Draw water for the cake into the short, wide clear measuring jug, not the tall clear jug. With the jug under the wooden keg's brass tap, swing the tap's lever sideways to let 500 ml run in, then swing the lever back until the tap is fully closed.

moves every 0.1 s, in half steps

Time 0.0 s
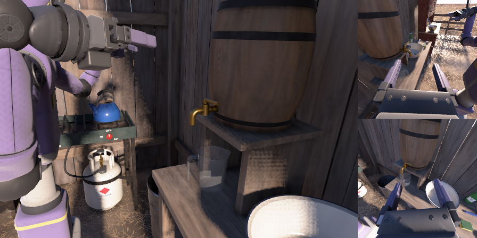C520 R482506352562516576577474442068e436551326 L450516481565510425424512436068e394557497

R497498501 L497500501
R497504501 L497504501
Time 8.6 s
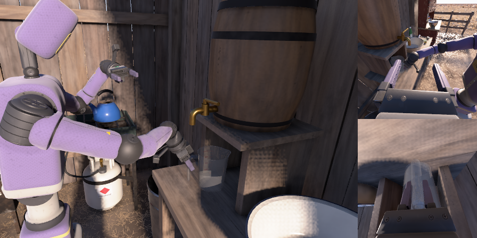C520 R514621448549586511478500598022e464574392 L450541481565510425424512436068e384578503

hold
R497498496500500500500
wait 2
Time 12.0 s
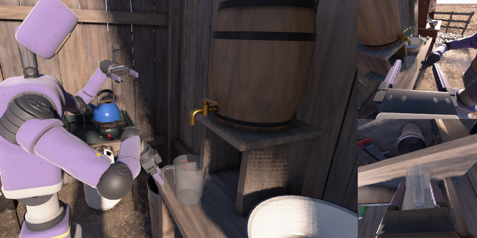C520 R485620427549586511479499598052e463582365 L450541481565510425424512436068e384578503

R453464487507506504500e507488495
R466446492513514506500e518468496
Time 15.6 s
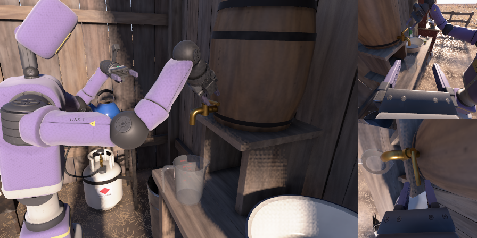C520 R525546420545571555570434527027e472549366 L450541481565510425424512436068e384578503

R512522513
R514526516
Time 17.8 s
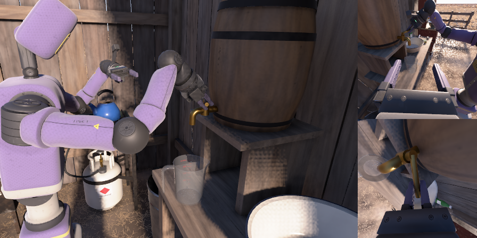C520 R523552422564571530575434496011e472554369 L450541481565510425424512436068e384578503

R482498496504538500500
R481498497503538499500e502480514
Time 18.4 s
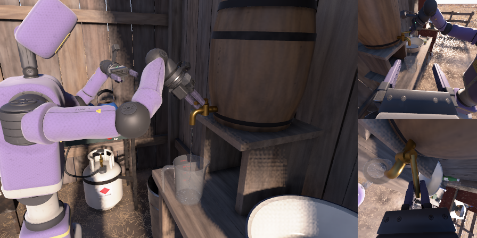C520 R517552423571571501567434465011e473547374 L450541481565510425424512436068e384577503

R483498503503538499500e496464531
R485498504503538499500e494466535
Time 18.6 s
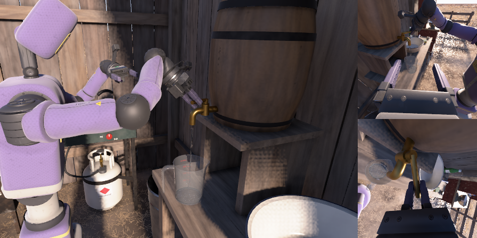C520 R515552424570571491561434456011e472543377 L450541481565510425424512436068e384577503

R484498505503540499500e491466540
R484498505503540499500e488466546
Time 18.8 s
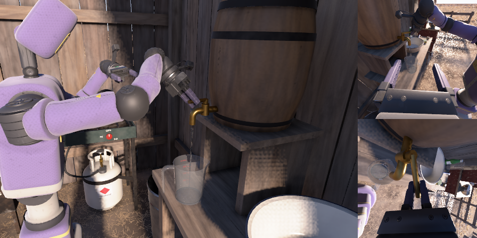C520 R513552425568571481554435447011e471539381 L450541481565510425424512436068e384577503

R486498506501538498500e485470544
R488498505502534496500e486478546
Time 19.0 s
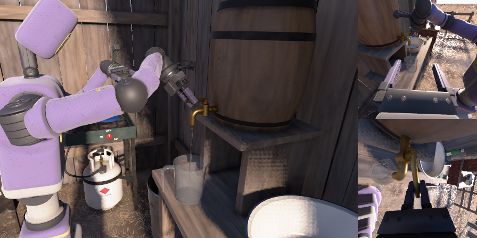C520 R512552426565571474548435442011e470535385 L450541481565510425424512436068e384578503

R491498504502530496500e484480541
R496498500501518498500
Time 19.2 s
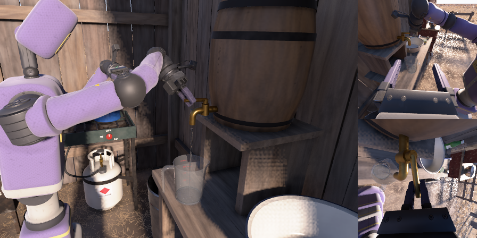C520 R511552428562571466541434436011e468533390 L450541481565510425424512436068e384577503

hold
hold
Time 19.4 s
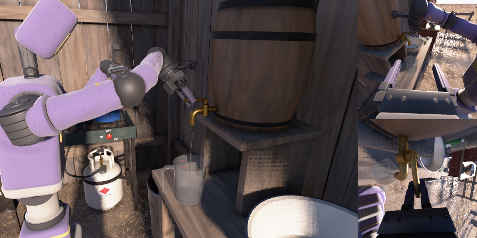C520 R511552428562571466540434436011e468533390 L450541481565510425424512436068e384578503

hold
hold
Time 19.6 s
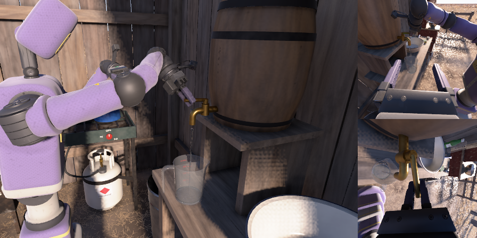C520 R511552428562571466540434436011e468533390 L450541481565510425424512436068e384577503

hold
hold
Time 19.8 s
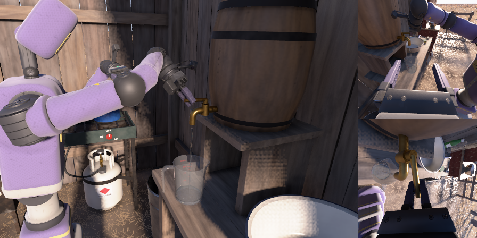C520 R511552428562571466540434436011e468533390 L450541481565510425424512436068e384577503

hold
hold
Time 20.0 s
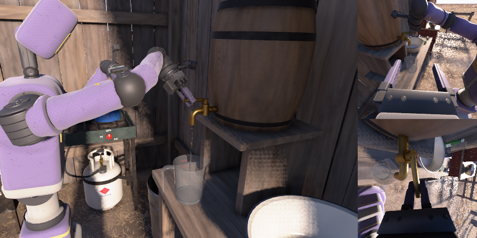C520 R511552428562571466540434436011e468533390 L450541481565510425424512436068e384577503

hold
hold
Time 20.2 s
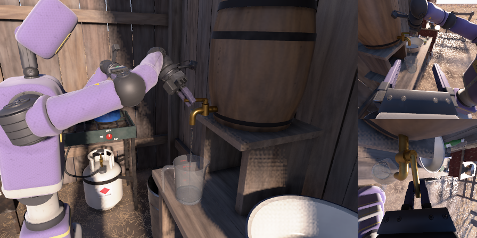C520 R511552428562571466540434436011e468533390 L450541481565510425424512436068e384577503

hold
hold
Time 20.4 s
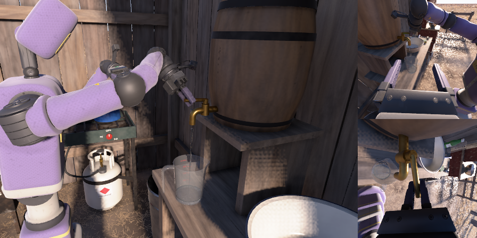C520 R511552428562571466540434436011e468533390 L450541481565510425424512436068e384577503

hold
hold
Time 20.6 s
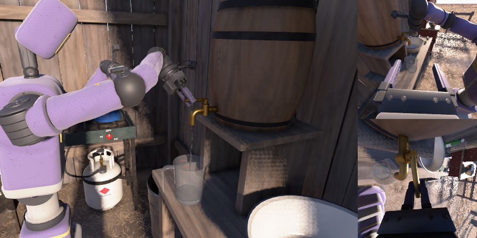C520 R511552428562571466540434436011e468533390 L450541481565510425424512436068e384577503

hold
hold
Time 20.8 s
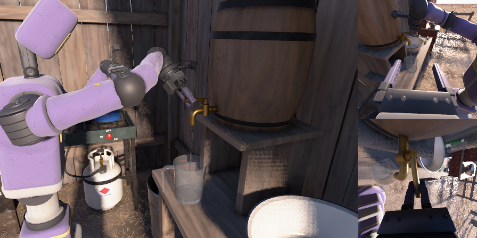C520 R511552428562571466540434436011e468533390 L450541481565510425424512436068e384577503

hold
hold
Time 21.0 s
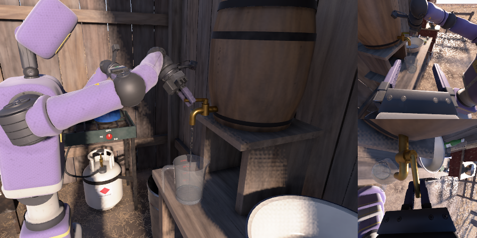C520 R511552428562571466540434436011e468533390 L450541481565510425424512436068e384577503

hold
hold
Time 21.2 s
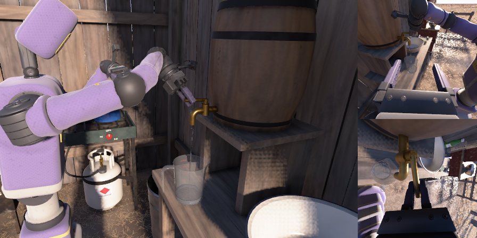C520 R511552428562571466540434436011e468533390 L450541481565510425424512436068e384577503

hold
hold
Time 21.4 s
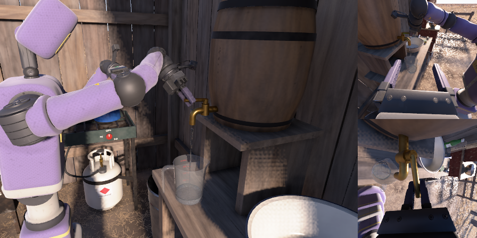C520 R511552428562571466540434436011e468533390 L450541481565510425424512436068e384577503

hold
hold
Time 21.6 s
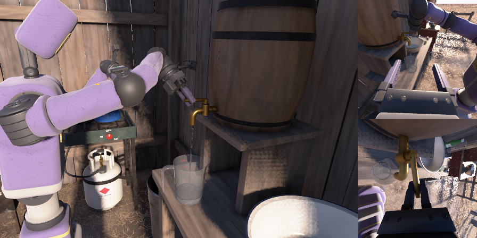C520 R511552428562571466540434436011e468533390 L450541481565510425424512436068e384577503

hold
hold
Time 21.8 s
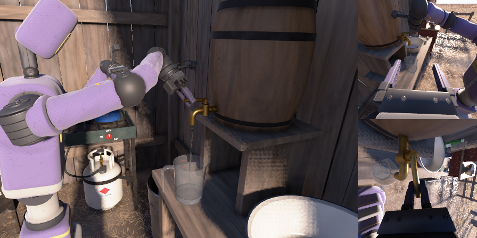C520 R511552428562571466540434436011e468533390 L450541481565510425424512436068e384577503

hold
hold
